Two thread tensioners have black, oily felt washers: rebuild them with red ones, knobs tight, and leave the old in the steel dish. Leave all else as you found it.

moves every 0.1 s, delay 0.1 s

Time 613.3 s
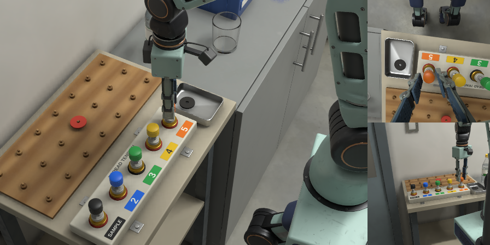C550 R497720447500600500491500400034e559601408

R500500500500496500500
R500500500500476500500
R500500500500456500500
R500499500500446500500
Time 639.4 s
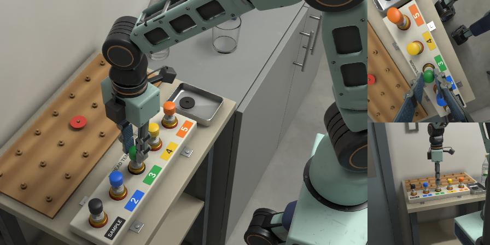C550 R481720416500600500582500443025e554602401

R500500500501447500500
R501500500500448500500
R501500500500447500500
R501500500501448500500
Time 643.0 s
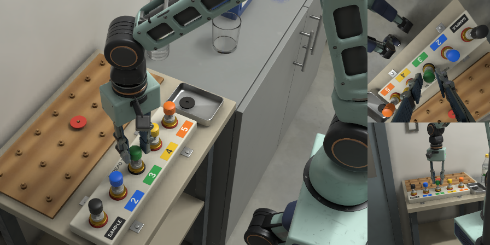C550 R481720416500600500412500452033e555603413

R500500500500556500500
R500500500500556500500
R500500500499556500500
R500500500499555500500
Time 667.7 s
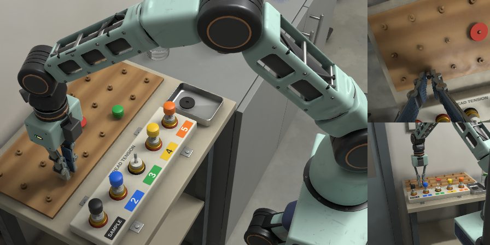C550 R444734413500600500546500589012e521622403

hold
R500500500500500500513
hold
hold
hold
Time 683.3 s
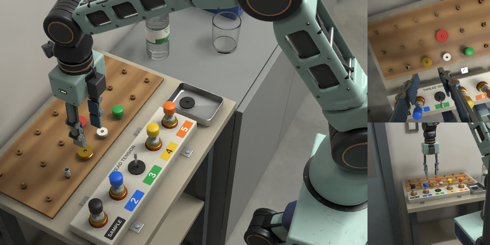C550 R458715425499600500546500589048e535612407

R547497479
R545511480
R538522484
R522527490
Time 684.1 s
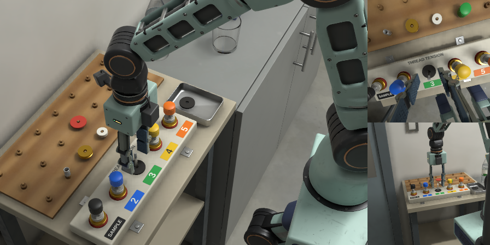C550 R481725415500600500546500589048e552603404

hold
hold
hold
R500506501
R500512501
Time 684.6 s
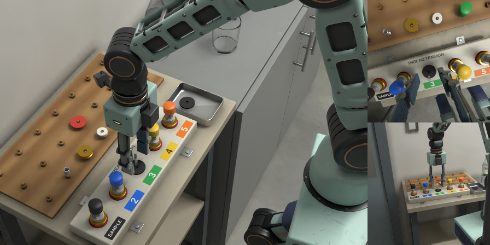C550 R481725415500600500546500589048e551603404

R500514500
R501513500
R501508500
hold
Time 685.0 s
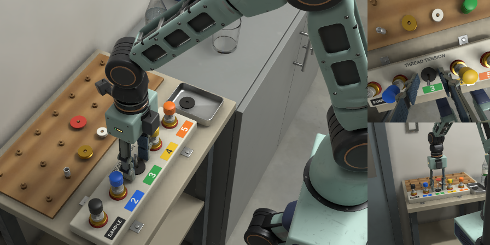C550 R481731416500600500546500589048e548605404

R500500500500500500490
R500500500500500500482
hold
hold
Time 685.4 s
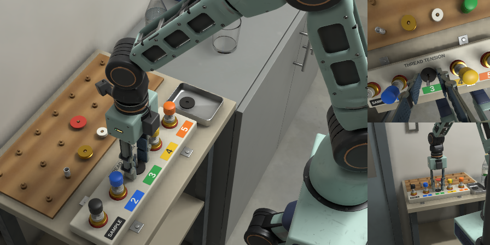C550 R481731416500600500546500589037e548605404

hold
hold
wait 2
R500489500
R500477500
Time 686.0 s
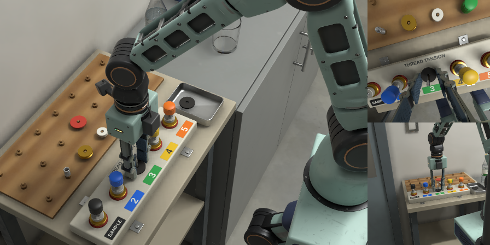C550 R481731416500600500546500589037e548605404

R500467500
R501464502
R510469513
R520479526
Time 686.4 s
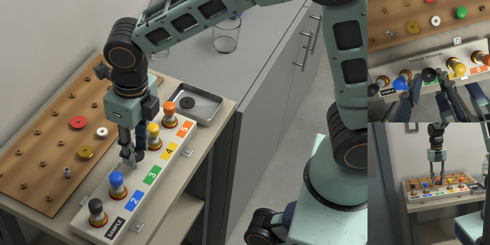C550 R481718416499600500546500589037e555602404

R527489535
R529496539
R531500540
R531501540501501499500
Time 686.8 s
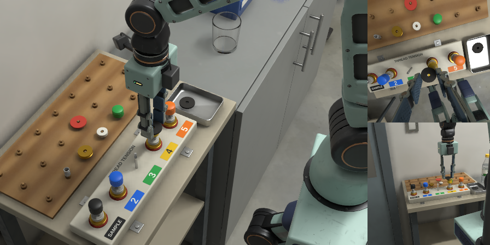C550 R491712430499600499546501589037e565599406

R531501541
R530501540
R530505539
R530511538
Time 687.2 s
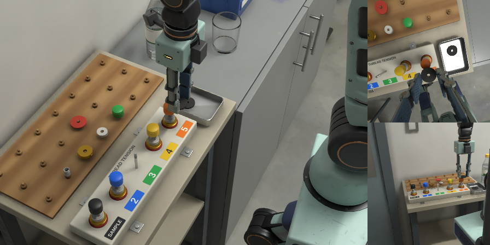C550 R504713447499600500547501588037e570599408

R526522533
R521531527
R512531517501501500500
R505524507
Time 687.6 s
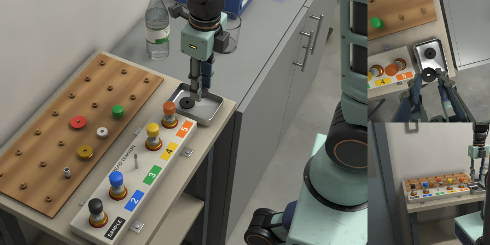C550 R515722462500600499547501588037e566600412

R501515501
R499507500
R500502500
hold
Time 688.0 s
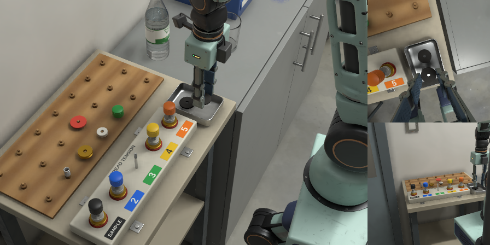C550 R516729464500600500548500588037e562601415

hold
hold
R500503500
R500507499500499500500
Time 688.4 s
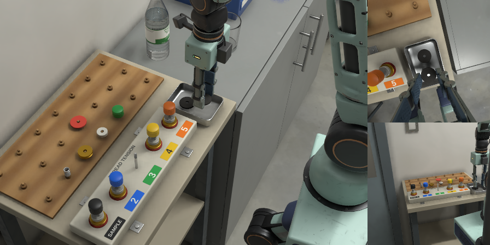C550 R517729464499600500548500588037e562601415

R500512499
R500515500
R500515501
R500513500
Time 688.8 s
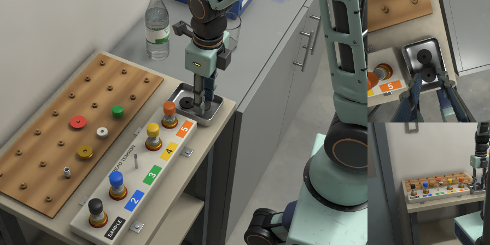C550 R517735463500600500547500588037e559602416

R500508500500500500500
hold
hold
hold
R500500500500500500510
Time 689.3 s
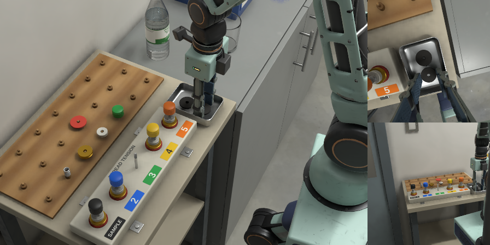C550 R517737464500600500547500588037e556603418

R500500500500500500505
hold
hold
hold
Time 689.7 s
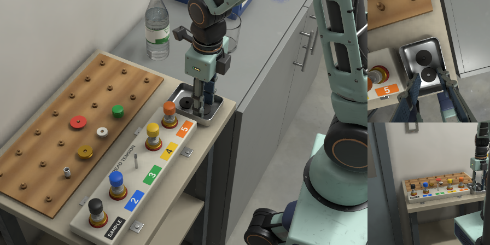C550 R517737464500600500547500588042e556603418

hold
R500488500
R499474499500500500506
R498462499
R494456499
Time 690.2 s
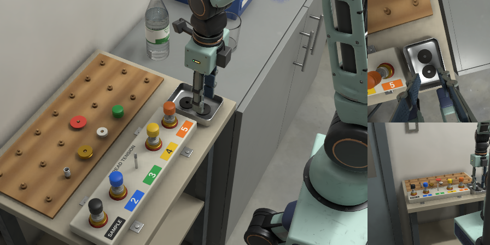C550 R516730463500600500547500588047e560602416

R484457497
R471464495
R459480493
R451494492
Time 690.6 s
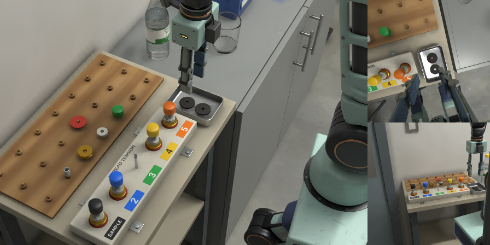C550 R508713462499600500547500588048e567599411

R447501491e463511503
R447501490
R446500490
R447500491500499501500
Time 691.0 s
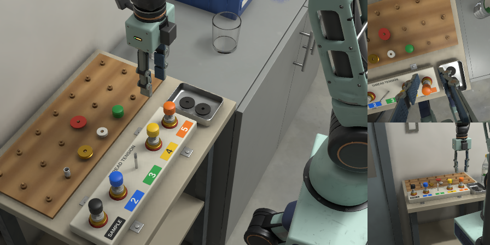C550 R485712457500600500547500588048e553604413

R448501491
R449502491
R449506491
R451512492
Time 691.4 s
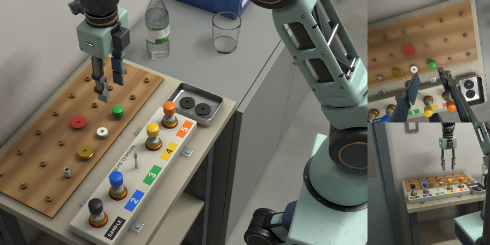C550 R462713453500600500546500589048e537611414

R457523492
R466532494
R479532497
R491527499
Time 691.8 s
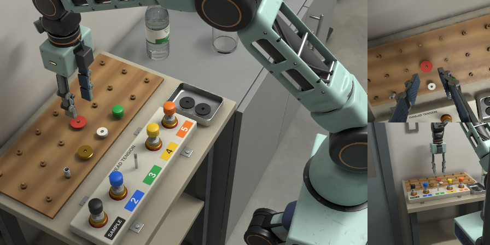C550 R446724450501600500546500589048e522623415

R498517500
R500508501
hold
R501501500
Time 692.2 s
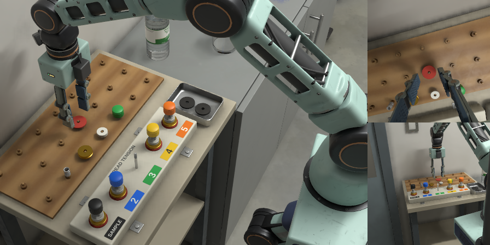C550 R444730450500600500546500589048e519627416

hold
hold
R499504500
R500509500
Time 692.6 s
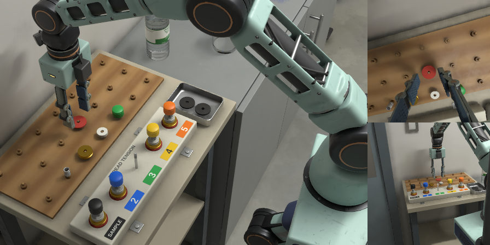C550 R444730450500600500546500589048e519626416

R500512501
R500511501
R500507500
hold
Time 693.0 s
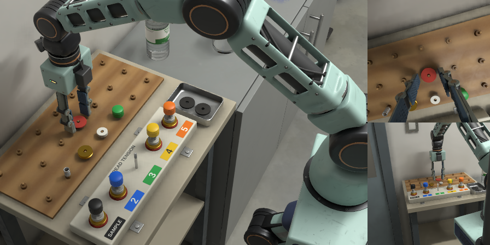C550 R444735450500600500546500589048e517628417

hold
R500500500500500500482
hold
hold
hold
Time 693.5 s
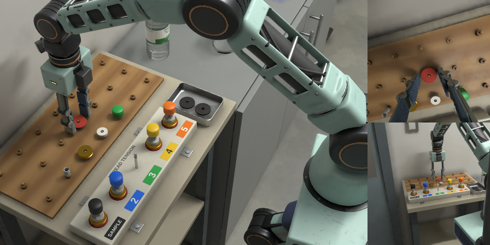C550 R444735450500600500546500589041e517628417

hold
hold
hold
R500500500500500500504
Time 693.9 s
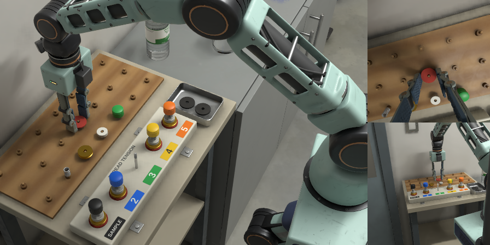C550 R444735450500600500546500589037e517628417

hold
hold
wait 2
R500491500
R500480500
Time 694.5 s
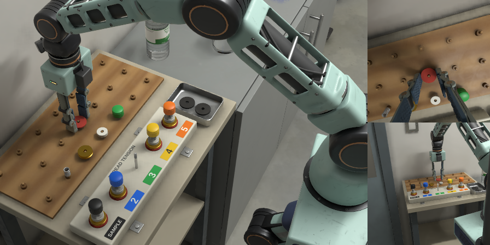C550 R444735450500600500546500589037e517628417

R502465498
R506456495
R514456486
R524465476
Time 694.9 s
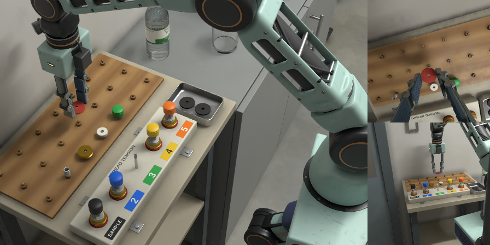C550 R446719448499600500546500589037e522623415

R533482468
R538495464
R539500462
R539500461
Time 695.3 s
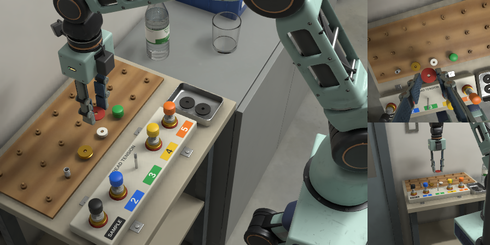C550 R461713434499600500546500589037e537611408

R540501461
R538503463
R528509473
R517514483
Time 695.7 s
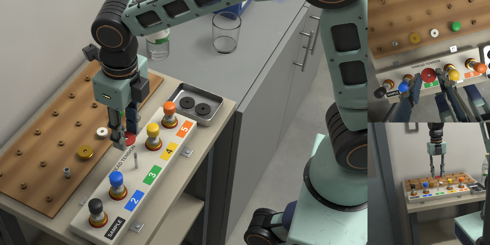C550 R478713418499600501546500589037e553603403

R507512492
R502506497
R500503500
hold
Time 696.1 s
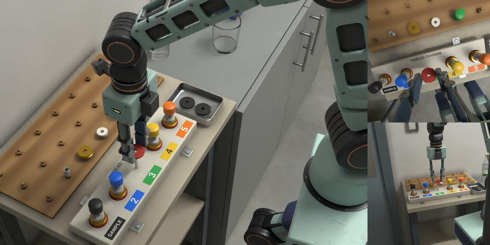C550 R481717415500600500546500589037e555602402

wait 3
R499501500
R499503500
R499505500
R500506500
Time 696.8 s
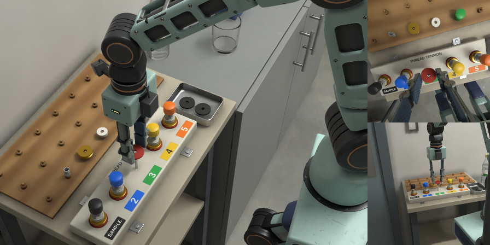C550 R481718416500600500546500589037e555602402

hold
hold
R500500500
hold
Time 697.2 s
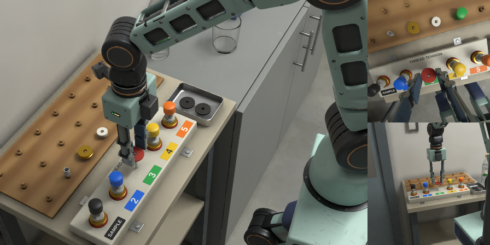C550 R481720416500600500546500589037e554602402

hold
R500505500
R500511500
R500517500
R500520500
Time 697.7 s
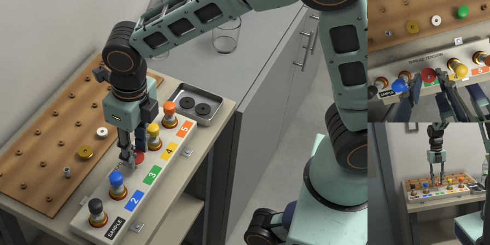C550 R481723416500600500546500589037e552603402

R500519500
R500516500500500500511
R500511500
hold
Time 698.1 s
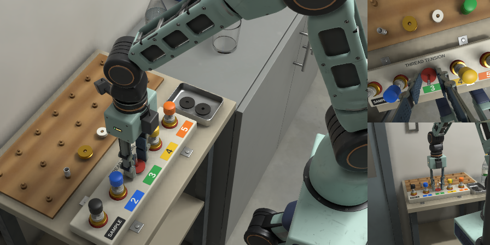C550 R481731416500600500546500589041e548605402

hold
hold
hold
R500492500
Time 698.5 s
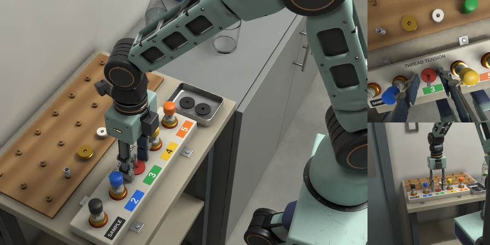C550 R481731416500600500546500589048e547605402

R500483500
R500474500
R499470501500500500496
R491468504
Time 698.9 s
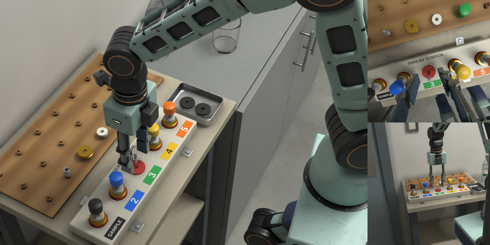C550 R481723416500600500546500589048e551603402

R480470508
R468481514
R460495518
R456507519e458519502
